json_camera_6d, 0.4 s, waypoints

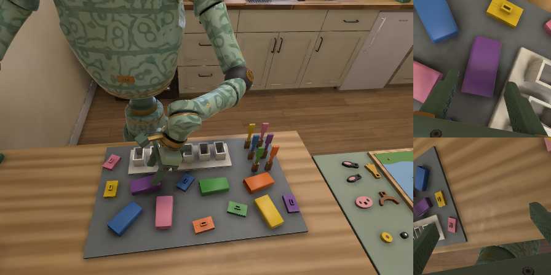R -549 -48 547, 34 83 44, -93 26 25, 110. L -151 98 664, -48 71 52, -33 -69 64, 56. Base. Camera 626, 4 -69 -72
{"right": {"position": [-0.549, -0.048, 0.547], "rotation": [-0.094, 0.495, -0.864, -0.934, 0.256, 0.249], "gripper": 0.110}, "left": {"position": [-0.151, 0.098, 0.664], "rotation": [-0.817, -0.135, -0.561, -0.326, -0.695, 0.641], "gripper": 0.056}, "base": [0.000, 0.000, 0.000]}

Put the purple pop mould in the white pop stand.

{"right": {"position": [-0.549, -0.048, 0.547], "rotation": [-0.094, 0.495, -0.864, -0.934, 0.256, 0.249], "gripper": 0.110}, "left": {"position": [-0.164, 0.133, 0.696], "rotation": [-0.821, -0.143, -0.552, -0.319, -0.688, 0.652], "gripper": 0.056}, "base": [0.000, 0.000, 0.000]}
